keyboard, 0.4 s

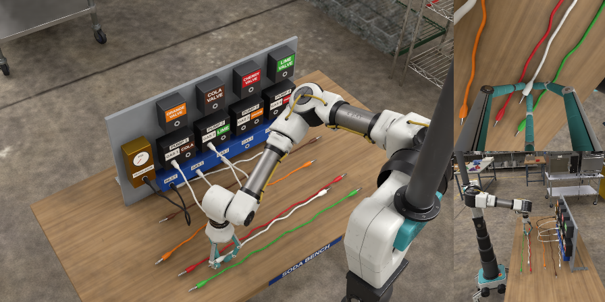R -35 1479 930, 0 100 0, 57 0 -82, 20, tips 0 -16 200, 13 7 200, -15 9 200. Base. Camera 1492, -1 73 69, 100 1 0

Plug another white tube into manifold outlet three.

> x14 thumb 0 23 -9 index -25 -14 -12 middle 26 -15 -12
